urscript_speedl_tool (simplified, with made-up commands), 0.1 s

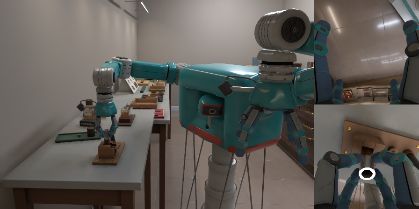R -191 338 903, -1 100 1, 54 0 84, 25, tips 0 -19 121, 19 0 122, 0 19 122, -18 0 122. L 217 195 464, 0 100 0, -46 0 89, 126, tips 0 73 123, 73 0 123, 0 -73 123, -73 0 123. Base. Camera 441, 0 24 97, 100 0 0

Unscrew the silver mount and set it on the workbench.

right: speedl(in_tool([0.000, 0.000, 0.000, 0.00, 0.03, 1.91]), a=5)
right: rq_move(186)
right: set_thumb([0.000, 0.000, 0.000])
right: set_index([0.000, 0.000, 0.000])
right: set_middle([0.000, 0.000, 0.000])
right: set_ring([0.000, 0.000, 0.000])
left: speedl(in_tool([0.000, 0.000, 0.000, 0.00, 0.00, 0.00]), a=5)
left: rq_move(0)
left: set_thumb([0.000, 0.000, 0.000])
left: set_index([0.000, 0.000, 0.000])
left: set_middle([0.000, 0.000, 0.000])
left: set_ring([0.000, 0.000, 0.000])
set_base([0.000, 0.000, 0.00])
